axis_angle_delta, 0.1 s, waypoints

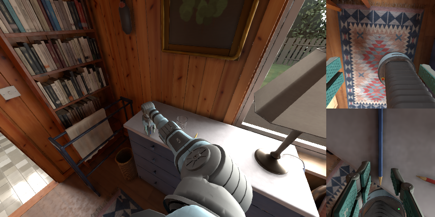R 448 -550 40, 11 -15 -98, -80 -60 0, 36. L 552 212 165, 0 0 -100, 0 -100 0, 120. Camera 65 -76 664, 41 -70 -58, -86 -51 0

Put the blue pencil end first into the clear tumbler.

right position: 0.0 0.0 -1.7; rotation: -0.42 -0.25 0.87 0.6
left position: 0.0 0.0 0.0
